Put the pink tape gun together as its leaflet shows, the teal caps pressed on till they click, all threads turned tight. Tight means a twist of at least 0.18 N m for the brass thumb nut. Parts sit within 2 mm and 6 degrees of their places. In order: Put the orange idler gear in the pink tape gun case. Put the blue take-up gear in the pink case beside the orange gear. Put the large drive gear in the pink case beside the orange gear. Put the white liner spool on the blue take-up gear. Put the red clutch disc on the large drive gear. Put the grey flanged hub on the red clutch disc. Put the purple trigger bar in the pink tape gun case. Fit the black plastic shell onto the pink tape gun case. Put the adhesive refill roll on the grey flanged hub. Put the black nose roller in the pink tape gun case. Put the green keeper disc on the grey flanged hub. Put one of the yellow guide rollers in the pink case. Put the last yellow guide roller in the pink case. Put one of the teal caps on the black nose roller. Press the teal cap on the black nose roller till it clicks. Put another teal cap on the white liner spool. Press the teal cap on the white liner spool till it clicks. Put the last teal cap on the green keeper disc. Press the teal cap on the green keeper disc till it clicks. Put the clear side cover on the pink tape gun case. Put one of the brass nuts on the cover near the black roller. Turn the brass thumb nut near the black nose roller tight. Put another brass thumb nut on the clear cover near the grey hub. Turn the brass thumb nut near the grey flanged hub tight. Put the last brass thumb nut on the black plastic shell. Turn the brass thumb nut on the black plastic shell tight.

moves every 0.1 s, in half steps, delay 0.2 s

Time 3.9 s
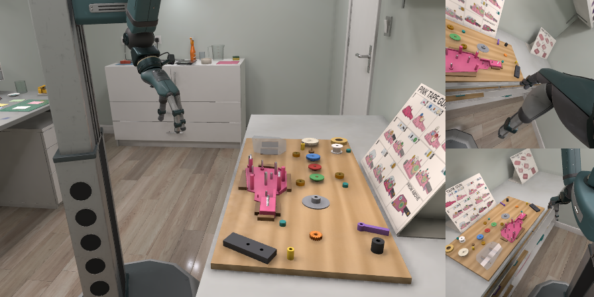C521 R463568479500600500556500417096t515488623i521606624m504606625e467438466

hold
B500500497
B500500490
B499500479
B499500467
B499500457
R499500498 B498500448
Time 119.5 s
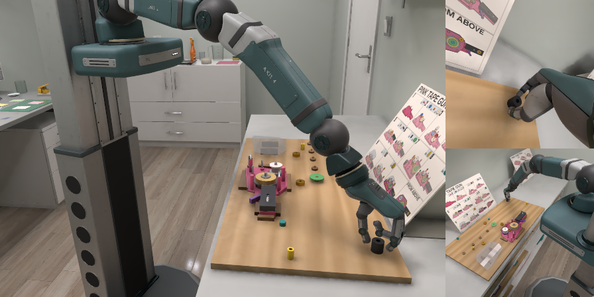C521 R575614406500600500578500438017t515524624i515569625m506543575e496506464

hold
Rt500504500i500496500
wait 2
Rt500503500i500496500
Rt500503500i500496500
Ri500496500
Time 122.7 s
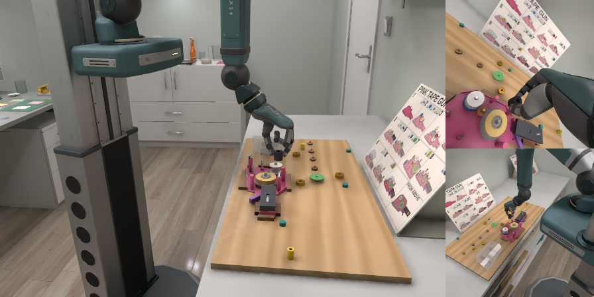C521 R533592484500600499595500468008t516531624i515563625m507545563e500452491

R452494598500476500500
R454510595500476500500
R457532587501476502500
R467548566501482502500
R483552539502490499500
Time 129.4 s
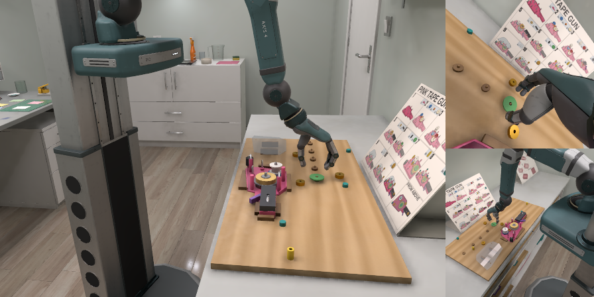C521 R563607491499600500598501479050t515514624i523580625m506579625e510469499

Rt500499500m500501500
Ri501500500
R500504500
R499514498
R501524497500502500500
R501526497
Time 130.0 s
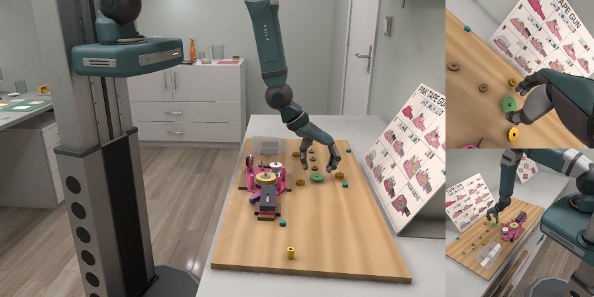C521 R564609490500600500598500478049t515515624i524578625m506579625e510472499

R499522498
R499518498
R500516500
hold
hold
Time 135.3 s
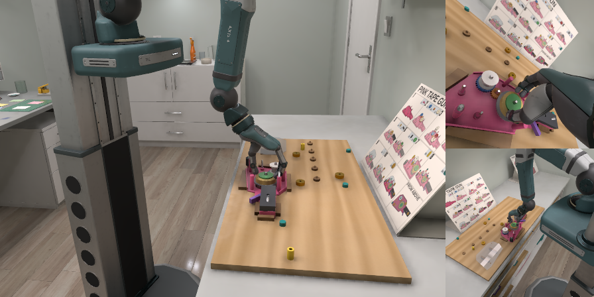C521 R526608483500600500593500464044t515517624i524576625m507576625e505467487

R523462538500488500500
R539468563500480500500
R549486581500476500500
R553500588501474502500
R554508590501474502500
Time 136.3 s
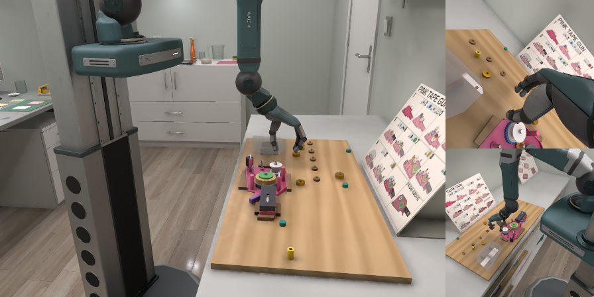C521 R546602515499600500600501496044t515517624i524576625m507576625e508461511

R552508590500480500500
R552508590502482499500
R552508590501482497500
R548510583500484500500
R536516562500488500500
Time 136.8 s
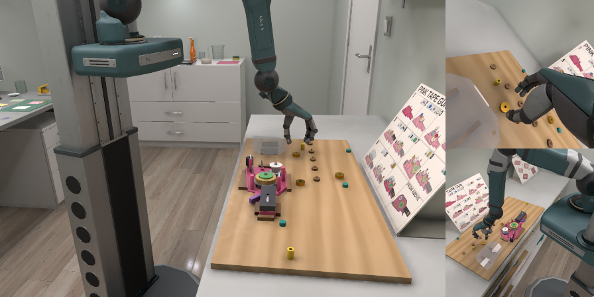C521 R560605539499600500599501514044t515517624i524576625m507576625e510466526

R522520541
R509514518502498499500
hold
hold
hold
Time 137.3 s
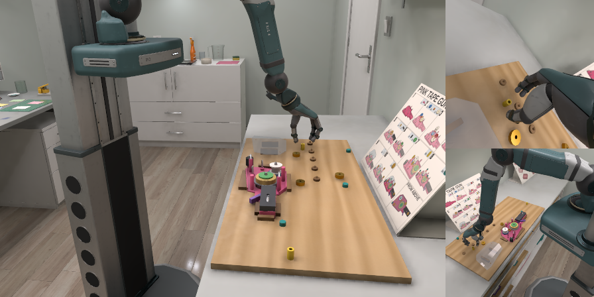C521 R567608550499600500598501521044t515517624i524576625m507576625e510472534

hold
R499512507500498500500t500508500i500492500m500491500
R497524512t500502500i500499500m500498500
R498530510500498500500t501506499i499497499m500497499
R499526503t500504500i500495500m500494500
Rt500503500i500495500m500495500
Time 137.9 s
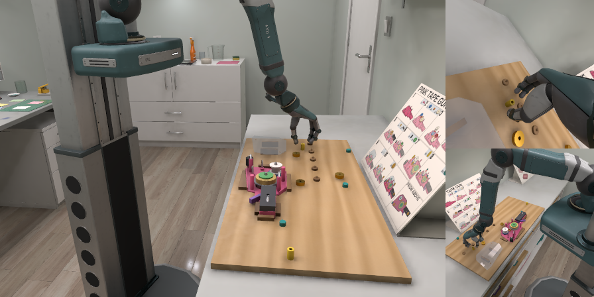C521 R566611552499600500598500522035t515522624i524572625m507571626e511475535

R500504500t500502500m500495500
Rt500503500i500496500m500497500
hold
Rt500503500i500495500m500495500
Rt500503500i500495500m500495500
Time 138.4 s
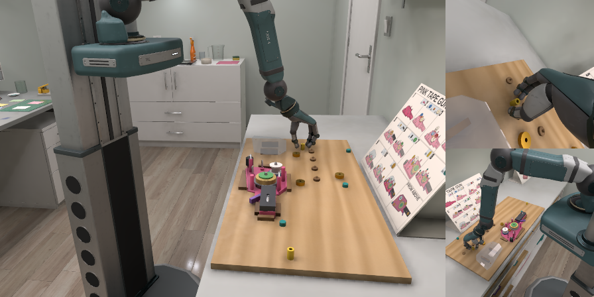C521 R567614552500600500597500523025t515526624i524567625m507566625e511478536

Rt500503500i500495500m500495500
Rt500503500i500495500m500495500
Rt500503500i500495500m500495500
Rt500504500i500495500m500495500
Ri500495500m500494500
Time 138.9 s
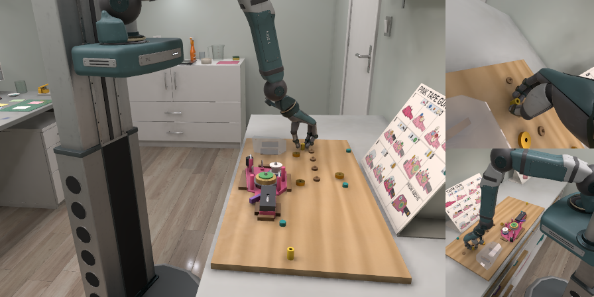C521 R566614552500600500597500523014t516530624i524560625m507559626e511478535

Rt499499500i500495500m500494500
Ri500494499m500499499
Rt500504499i499499499m500499499
Rt501510498i499499499m499499499
Rm499498499
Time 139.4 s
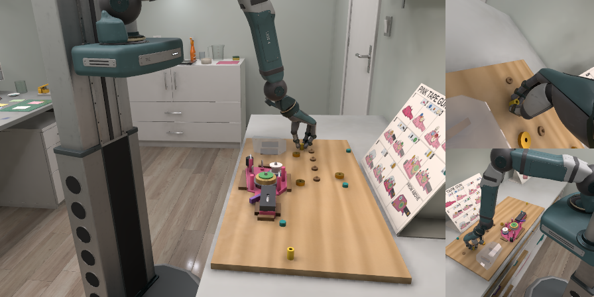C521 R566614552500600500597500523008t515530624i524553625m507553625e511478535

R499498498i499497499m500497498
R494484492m500496498
R485470483500502500500i499495498
R463466460502506499500
R441472437500512500500
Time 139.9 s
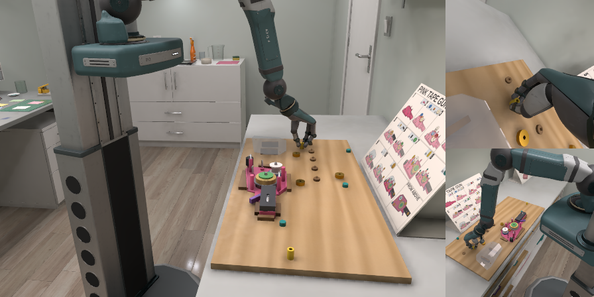C521 R566612551500600500597500522005t516534624i524555625m506554625e511477535

R430476423500514500500
R428478419500516500500t500508498
R427478417500516500500t500509497m500495498
R427478417500518500500t500510497
R426478418499520503500
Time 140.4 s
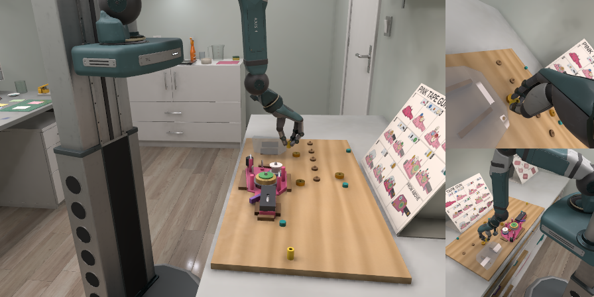C521 R550605534500600500599500511005t516534624i524554625m506553625e510466527

R427478417499520503500
R427478417498522501500
R427480415500524500500
R427484417500526500500
R431494420500526500500
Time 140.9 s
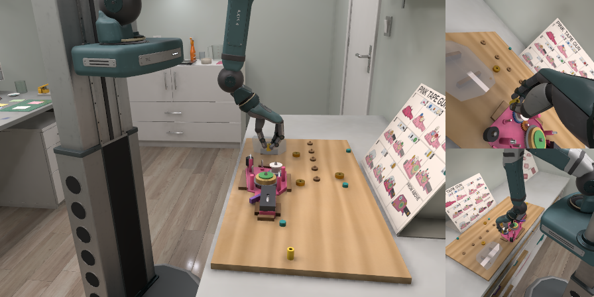C521 R530599513500600500600500492005t516534624i524554625m507553625e507459512

R451518444498518501500
R477540471498508501500
R495536489t500508498i499496499
Rt500506498i499497499m499496498
hold
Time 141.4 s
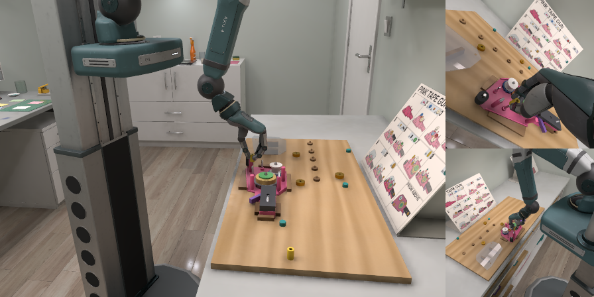C521 R518603499500600500597500476005t516534624i524554625m507553625e507462498

hold
R501502497500502500500
R503504496
R501508497
R499512498
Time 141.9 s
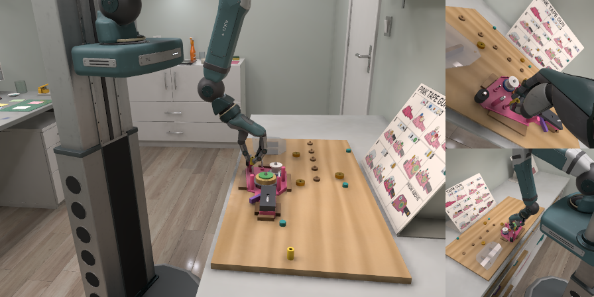C521 R518604498500600500597500476005t516534624i524554625m506553625e508465497

R500516500
R500522500
R500526500
R500528500
R500518500
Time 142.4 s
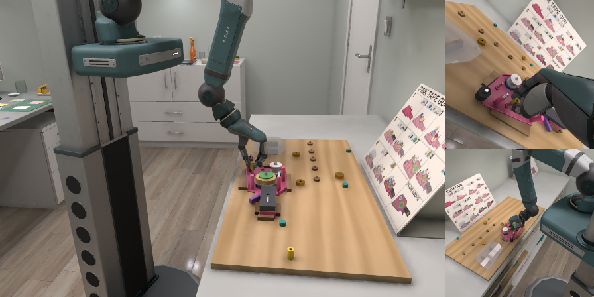C521 R518608498500600500597500476005t516534624i524554625m506553625e509469497

R500506500
hold
Rt499507498m500497499
Rt499505498i500498499m500498499
Rt500502500i500499500m500499500
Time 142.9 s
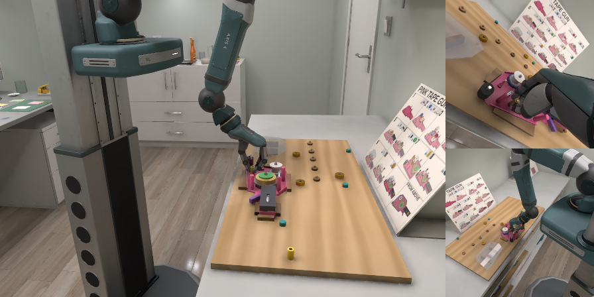C521 R518611498500600500597500476005t516533624i524554625m506553625e510473496

R500498500t500499500i500501500m500501500
R500496500t500497500i500503500m500503500
R500496500t500495500i500505500m500505500
R500488500t500493500i500511500m500512499
R499476498t500496500i500508500m500509500
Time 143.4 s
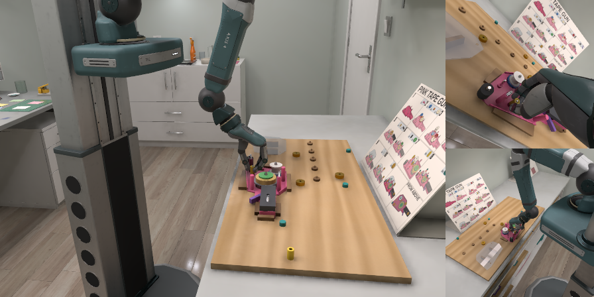C521 R518610498500600500597500476009t515531624i524556625m506555625e510472496

R500464491500502500500t500501500
R500456478501506502500t500502500
R506462446500514500500
R508474414498522501500
R510490396498526501500
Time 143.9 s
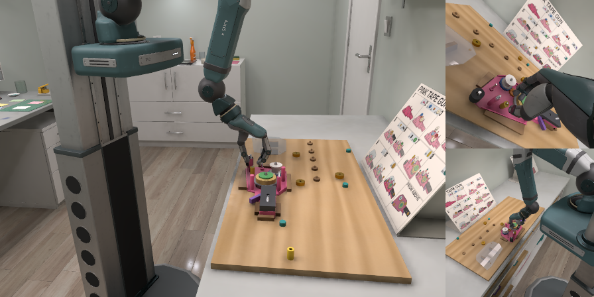C521 R519602495500600500596500473022t515528624i524565625m506565625e507464495

R510502391498526501500
R510508391498524501500
R509508389498522501500
R508506387498520501500
R507506388498520501500
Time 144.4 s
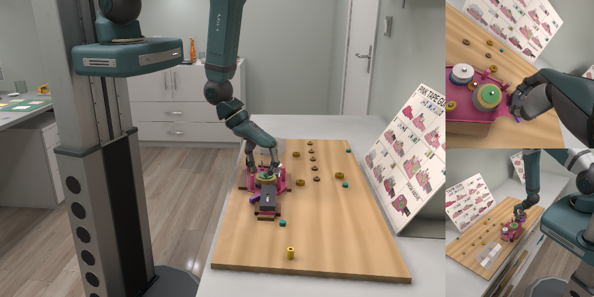C521 R522601468499600499588500452022t515528624i524565625m506565625e499460479

R508506390498518501500
R508506390498516501500
R508506390496514502500
R508508390498514501500
R508508390498514501500
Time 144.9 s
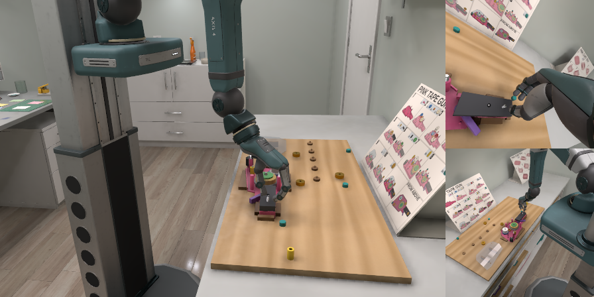C521 R525603440498600498578501438022t515528624i524565625m506565625e491463466

R508506392498512501500
R508506392498510501500
R506508397497510499500
R505514418497508499500
R503520445
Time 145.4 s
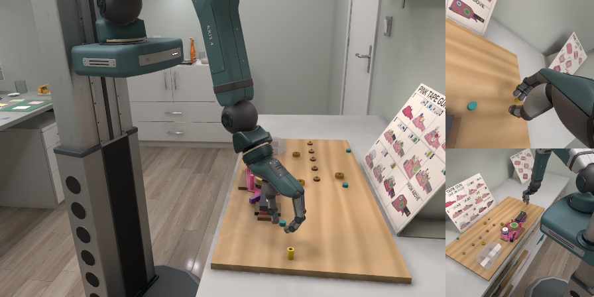C521 R528605411496600498571501429022t515528624i524565625m506565625e485470456

R501514473498502501500
hold
R499500498
hold
R501502502
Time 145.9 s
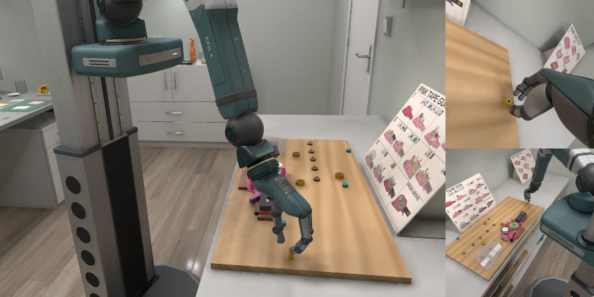C521 R528608401496600497569501427022t515528624i524565625m506565625e483477452

R505512506500498500500
R509522509
R508528507
R504526503
R500514500
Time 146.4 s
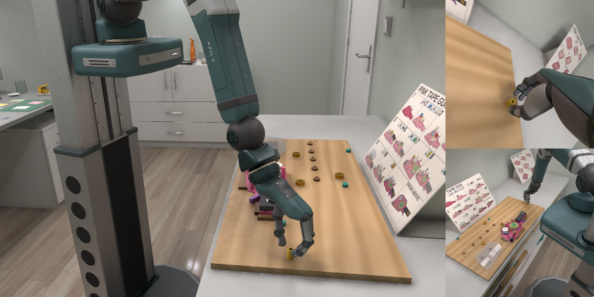C521 R529612402496600497569501428022t515528624i524565625m506565625e484479452

hold
hold
Rt500504500i500496500m500495500
hold
Rt500504500i500495500m500495500
Rt500504500i500495500m500495500
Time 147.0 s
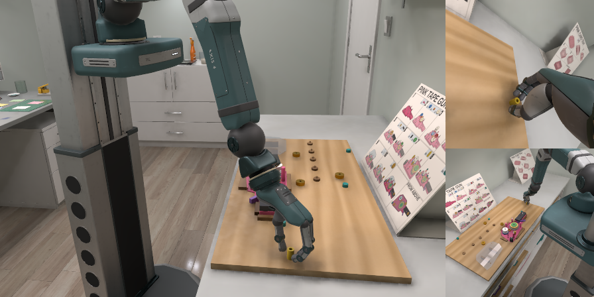C521 R529614402496600497569500428020t515529624i524564625m506564625e484482452

Ri500495500m500495500
Rt500503500i500495500m500495500
Rt500504500i500495500m500495500
Rt500499500i499500500m500494500
Rt500503499i499498499m500499499
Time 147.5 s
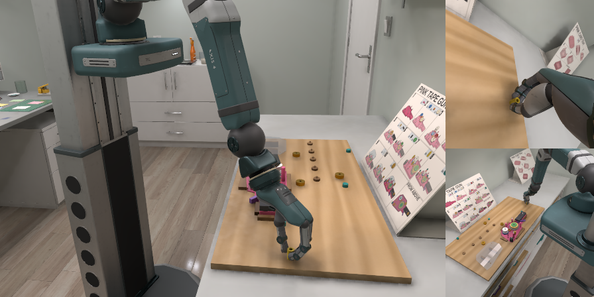C521 R530614402496600497569500428008t515534624i524557626m506556626e484482452

Rt500508497i499497498m500498497
R501498502m500499498
R500480509500498500500m500497499
R499464521i499496499m500497499
R498460552500494500500
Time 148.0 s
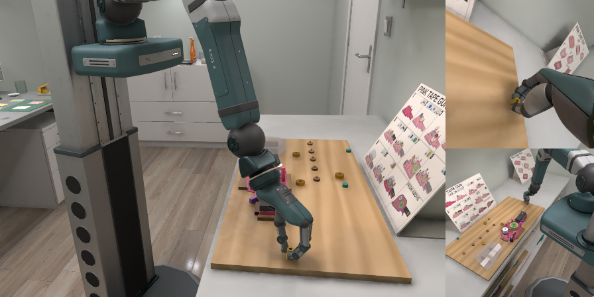C521 R530614403496600497569500428005t515535624i524556625m506555625e484482452

R498468585500488500500t501506499
R499476605500486500500
R499482609500484500500t501508498m499496498
R499484609500484500500t501510497i499495498m499495498
R499484609500482500500
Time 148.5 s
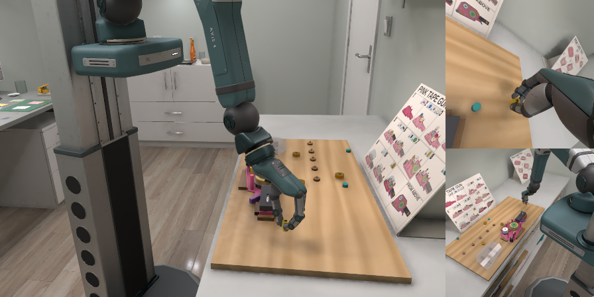C521 R529606419497600496574500433005t515535624i524556625m507555625e487470458

R500484611501482502500
R498484612503482501500
R500484611502480499500
R500484613500478500500
R499484614501476502500
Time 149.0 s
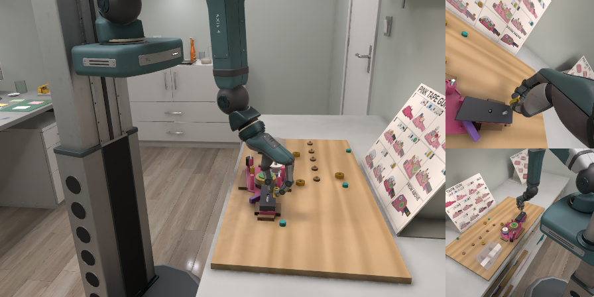C521 R528601447497600495584500446005t515535624i524556625m506554625e493461469

R499484614501476502500
R500484611502474499500
R500484613502474499500
R499486614502472499500
R499492614500470500500
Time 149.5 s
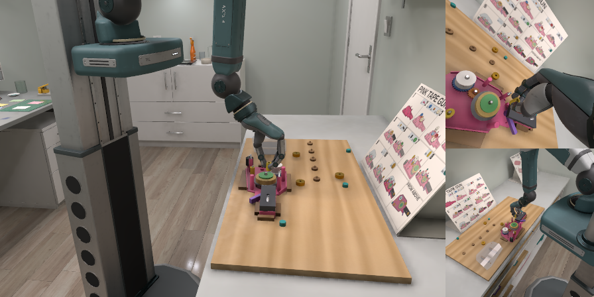C521 R527597476498600495594500466004t515535624i524556625m506554625e499456485

R499506609501470502500
R500524602503472501500
R499540573502482499500
R499546540502490499500
R499532516
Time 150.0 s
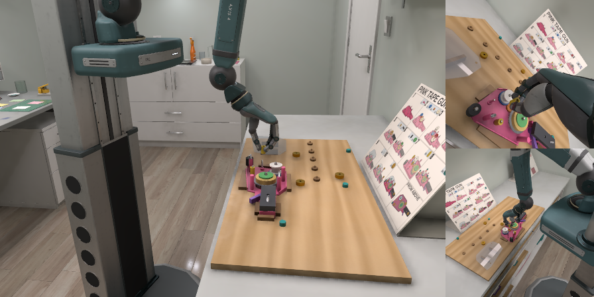C521 R526597504499600494600500491004t515535624i524556625m506554625e505456504

hold
hold
R501500502
hold
R501502502
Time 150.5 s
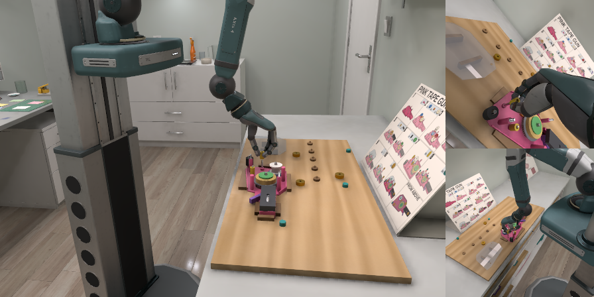C521 R526603509500600495600500496004t515535624i524556625m506554625e509463508

R503504501500498500500
R503506501
R500508500
R500512500
R500514500
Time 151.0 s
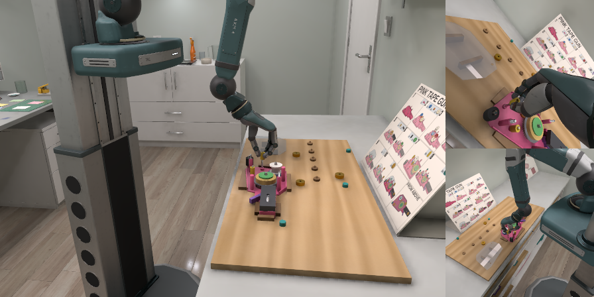C521 R526604509500600495600500496004t515535624i524556625m506554625e509464508

R500518500
R500522500
R500516500t501508498i499496499m500497498
Rt500507498i499497499
Rt501508497
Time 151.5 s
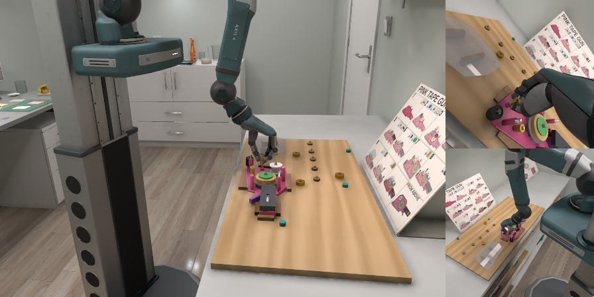C521 R526608509500600495600500496004t515535624i524555625m506554625e511468508

Rt501510497i499496499m500496498
Rt501508498i499497499m500497499
Rt500502500i500499500m500499500
Rt500498500i500501500m500501500
Rt500496500i500503500m500503500
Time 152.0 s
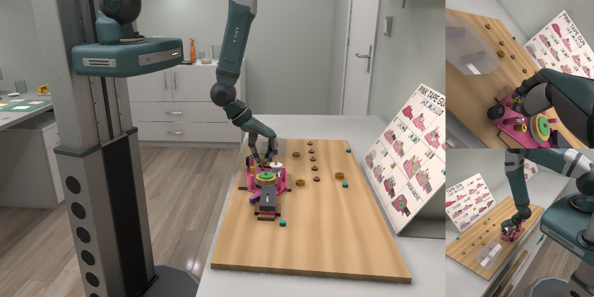C521 R526609509500600495600500496005t515535624i524556625m506554625e511469508

Rt500495500i500504500m500504500
Rm500504500
Rt500499500i500504500m500505500
hold
R500498500
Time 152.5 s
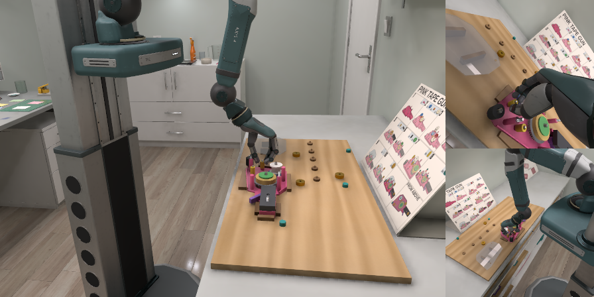C521 R526609509500600495600500496014t515530624i524560626m506559625e511469508

R500488500
R503478496500500500500
R517472490500504500500
R534470479502506499500
R556472469502508499500
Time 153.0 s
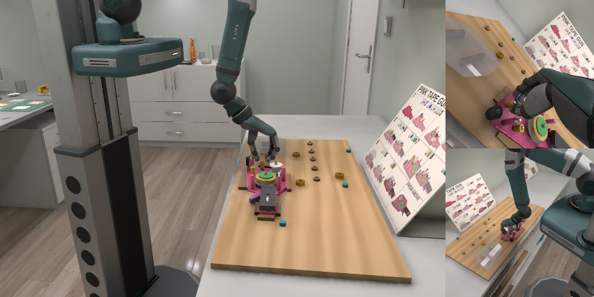C521 R527607509500600495600500496017t515531624i524562625m506562625e510467508

R564480463503510501500
R553494468503508501500
R535506477500506500500
R516508488
hold
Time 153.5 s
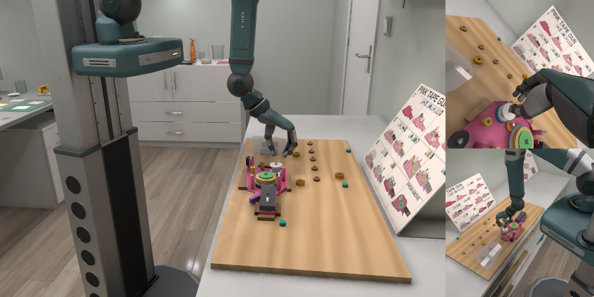C521 R539601502499600496599500489017t515531624i524562626m506562625e507460504

R500500500
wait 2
Rt500496501i500507501m500497497
R500500500500500500500t500483503i498521503m499486485
Rt500468501i497532501m499480467
Rt501463498i494534498m500487459
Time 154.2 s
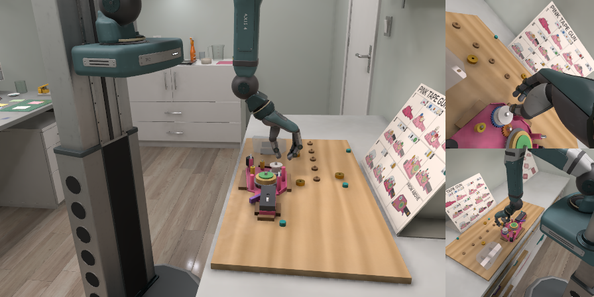C521 R542603501499600496599500488017t515530624i524563626m506562625e508462503

Rt501472496i495524495m501494468
Ri494513497
Rm501499494
Rm500501495
Rt500501501i500499501
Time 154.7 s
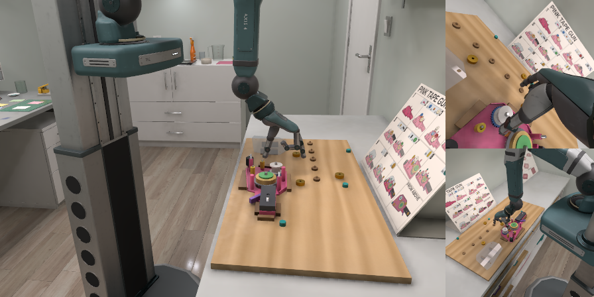C521 R542603501499600496599500488068t515490624i517604624m506543579e508462503

R514498491500502500500t500517501i500482502
R536500478502504499500t500516501
R562500464502508499500t500512501
R583502452502510499500t500505500i500490499
R592500447502510499500t500506499i500489500
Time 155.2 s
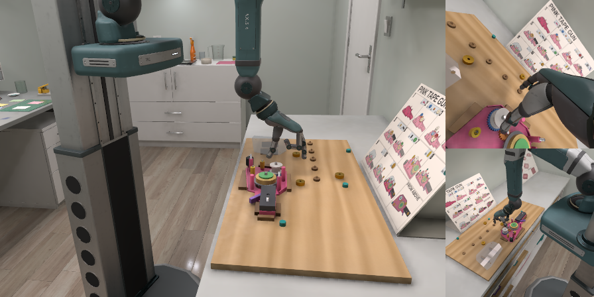C521 R545602499500600497599500487054t515498624i515591626m506544574e508462502

R593500445502510499500t500500498i500488500
R593502445504510498500t500507499i500488500
R593506445504510498500t500509500i500488500
R575516453502508499500t500510500i500495500
R550528470t500510500i500495500
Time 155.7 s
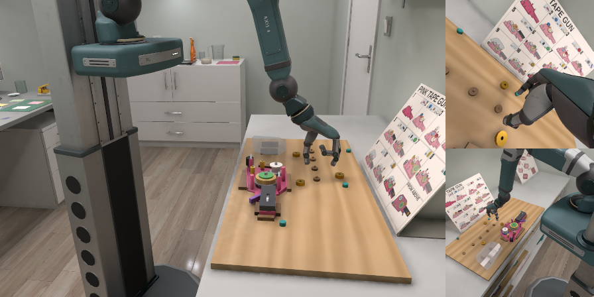C521 R569603486499600499597500477038t515507625i515575625m506544574e509468497

R525526484499502498500t500510500i500497500
R510514493t500511500
Rt500502499i500496499
Rt500505498i500492498m500500498
Rt500502499i500498499m500500501
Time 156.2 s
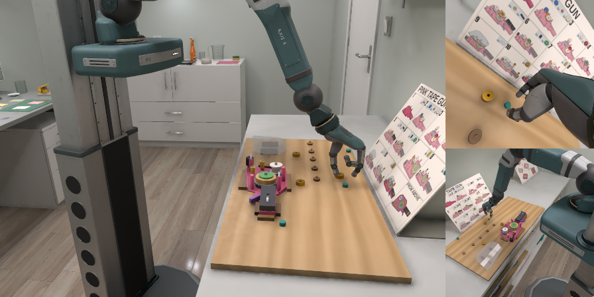C521 R581608478500600500596500474018t515522625i516567626m506544574e511479494

R498508501t500507499i500497499m500500499
R499520503t500509499i501495499m500500497
R501528502t500509499i501493499
R500526500t499496501i499505501m500500502
R500522500t500495502m500500502
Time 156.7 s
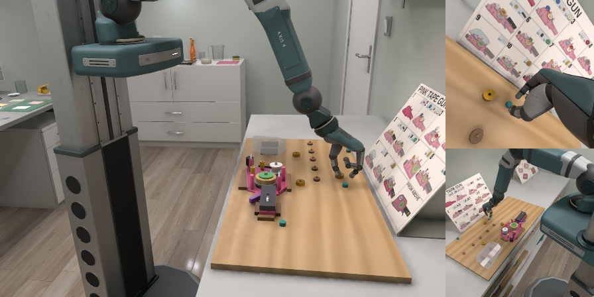C521 R581610479500600500596500474008t516530623i516561624m506544573e511480494

R500520500m500500502
R500514500m500500501
R500506500
hold
hold
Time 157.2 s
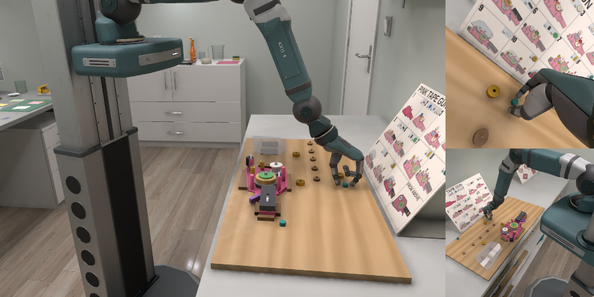C521 R581616479500600500596500474012t515528625i515565625m506544573e512486494

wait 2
Rt500507500i500497501
hold
Ri500496500
Rt500507500i501493500
Rt500506500
